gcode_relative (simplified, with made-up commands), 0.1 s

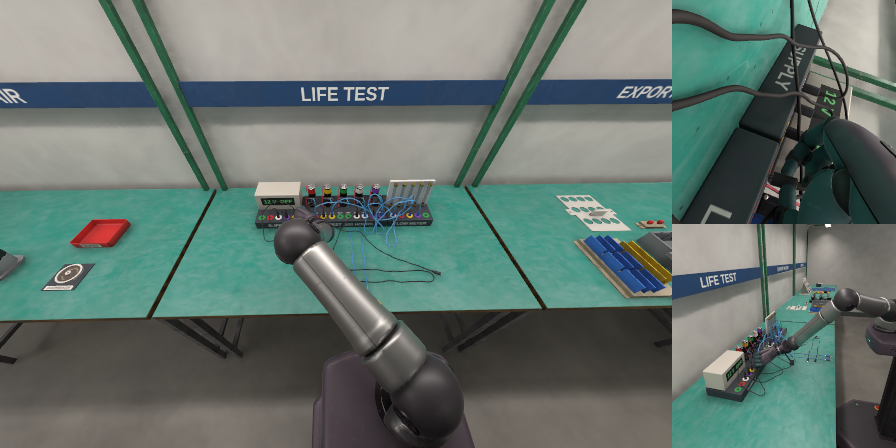R 749 264 59, 91 -14 -39, 16 99 1, 0, tips 13 37 105, 18 57 109, 7 45 62, -10 43 56, -22 42 51. Base. Camera 19 153 784, 67 -2 -74, -3 -100 0

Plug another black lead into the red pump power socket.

G91 G1 X-2.9 Y1.6 Z-1.7 A0.0 B0.0 C0.0 S0.1
